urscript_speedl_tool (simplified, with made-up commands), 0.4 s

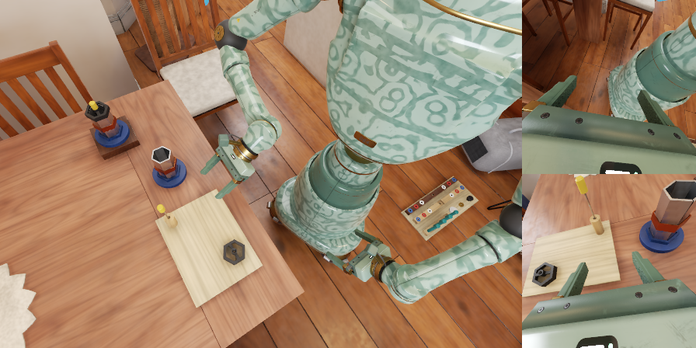R -100 721 359, -67 61 -42, -53 0 85, 80. L 300 843 220, -45 64 62, 81 0 59, 110. Base. Camera 1544, 5 88 48, 100 -5 0

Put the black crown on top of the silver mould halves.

right: speedl(in_tool([-0.013, -0.222, 0.034, -0.01, 0.00, 0.00]), a=5)
right: rq_move(70)
left: speedl(in_tool([0.000, 0.000, 0.000, 0.00, 0.00, 0.00]), a=5)
left: rq_move(0)
set_base([0.000, 0.000, 0.000])
